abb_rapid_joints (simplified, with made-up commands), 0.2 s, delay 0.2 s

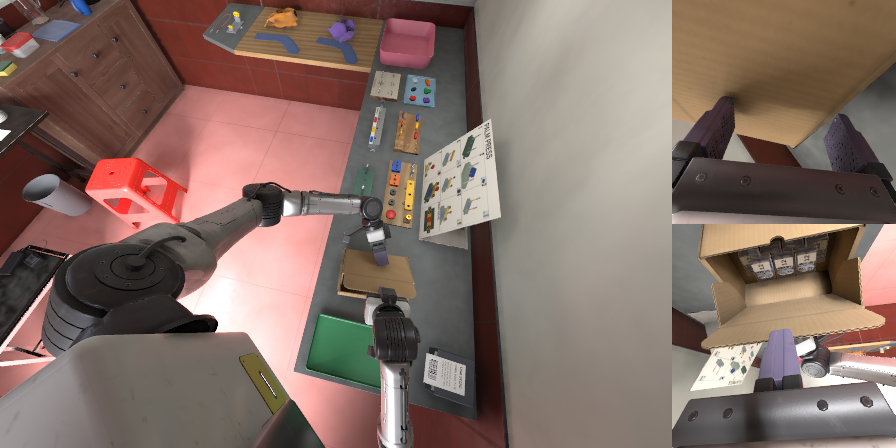R joints 5 7 -46 128 3 -92 9, 347 24 1014, 44 36 -83, -65 76 -1, 0. L joints 38 31 -63 72 104 -68 -23, 473 114 887, -28 -73 -63, 52 44 -73, 94. Torso joints 503. Base. Camera 201 45 1630, 29 31 -90, 74 -67 0
T_ROB_R: MoveAbsJ [5.0,6.9,-46.1,128.1,3.4,-92.4,9.2], v10, fine, tool0;
T_ROB_R: g_MoveTo 0.0;
T_ROB_L: MoveAbsJ [38.5,30.9,-63.3,72.2,104.1,-67.8,-22.6], v10, fine, tool0;
T_ROB_L: g_MoveTo 94.0;
Set_torso [502.8];
Set_base [0.0,0.0,0.0];

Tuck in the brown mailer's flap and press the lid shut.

T_ROB_R: MoveAbsJ [5.1,6.6,-46.1,127.6,3.3,-92.5,9.3], v10, fine, tool0;
T_ROB_R: g_MoveTo 2.0;
T_ROB_L: MoveAbsJ [38.5,30.9,-63.3,72.3,104.0,-67.7,-22.6], v10, fine, tool0;
Set_base [0.1,0.0,0.0];
